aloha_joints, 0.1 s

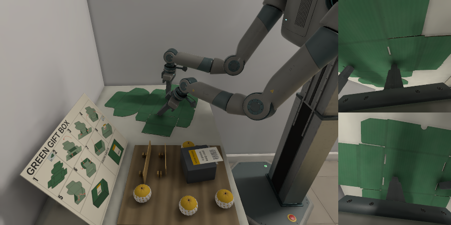R joints 26 -9 18 78 -14 -95 1, 636 -260 21, 9 2 -100, 28 96 4, 0. L joints 28 1 -49 72 7 -55 36, 681 -84 22, 56 -28 -78, 28 95 -14, 0. Torso joints 926. Base. Camera 636 896 689, 0 -83 -56, -100 1 -1
[0.486, 0.012, -0.848, 1.258, 0.119, -0.951, 0.628, 0.00, 0.456, -0.162, 0.321, 1.354, -0.240, -1.665, 0.012, 0.00, 0.926, 0.000, 0.000, 0.000]

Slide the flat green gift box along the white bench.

[0.582, 0.029, -0.841, 1.156, 0.146, -0.971, 0.564, 0.00, 0.513, -0.077, 0.310, 1.270, -0.275, -1.665, -0.003, 0.00, 0.926, 0.000, 0.000, 0.000]
